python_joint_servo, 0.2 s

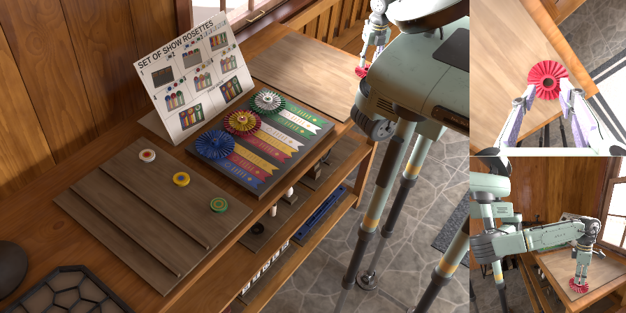R joints 114 96 -79 104 98 -99 -150, 456 -428 60, 0 0 -100, -63 -78 0, 43. Torso joints 605. Base. Camera -144 1063 1132, 45 -53 -72, -76 -65 0
arm.servo_j([1.997, 1.669, -1.385, 1.824, 1.715, -1.723, -2.616])
arm.gripper.move(0.043)
torso.move(0.605)
base.move(0.000, 0.000, 0.000)

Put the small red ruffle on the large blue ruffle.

arm.servo_j([1.993, 1.653, -1.401, 1.821, 1.695, -1.713, -2.619])
